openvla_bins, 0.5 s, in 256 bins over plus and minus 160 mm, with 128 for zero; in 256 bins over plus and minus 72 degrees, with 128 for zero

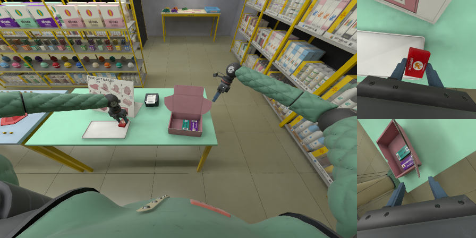R 257 -146 843, -37 72 59, 39 -46 80, 61. L -425 19 910, 0 64 77, 99 10 -9, 49. Base. Head 6 50. Camera 793, 0 -64 -77

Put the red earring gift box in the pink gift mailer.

128 128 128 128 128 128 141 209 105 107 128 128 128 109 128 128 128 128 128
